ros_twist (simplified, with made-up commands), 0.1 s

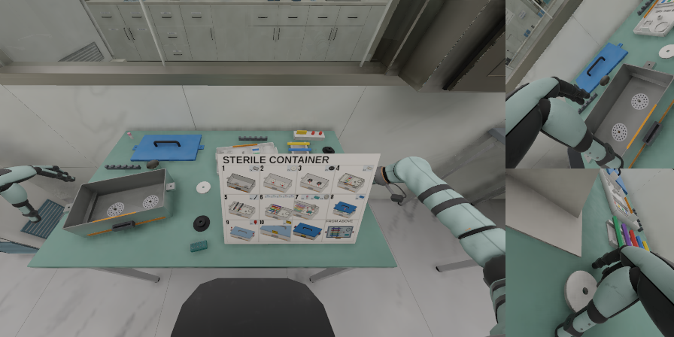R 484 -377 8, 0 0 -100, 49 87 0, 62, tips 13 -11 103, 13 90 103, 5 37 63. L 320 442 251, 0 -1 -100, -100 0 0, 81, tips 13 10 103, 18 -89 104, 3 -90 105. Base. Head 0 44. Camera 137 2 580, 62 0 -78, 0 -100 0

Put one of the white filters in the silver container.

right_twist: {linear: {x: 0.005, y: 0.003, z: 0.014}, angular: {x: 0.00, y: 0.00, z: 0.00}}
right_gripper: {position: 0.049}
right_thumb: {thumb_x: -0.001, thumb_y: 0.031, thumb_z: -0.006}
right_index: {index_x: 0.000, index_y: -0.015, index_z: -0.015}
right_middle: {middle_x: 0.000, middle_y: 0.000, middle_z: 0.000}
left_twist: {linear: {x: 0.000, y: 0.000, z: 0.000}, angular: {x: 0.00, y: 0.00, z: 0.00}}
left_gripper: {position: 0.081}
left_thumb: {thumb_x: 0.000, thumb_y: 0.000, thumb_z: 0.000}
left_index: {index_x: 0.000, index_y: 0.000, index_z: 0.000}
left_middle: {middle_x: 0.000, middle_y: 0.000, middle_z: 0.000}
cmd_vel: {linear: {x: 0.000, y: 0.000}, angular: {z: 0.00}}
head: {pan: 0.00, tilt: 0.00}
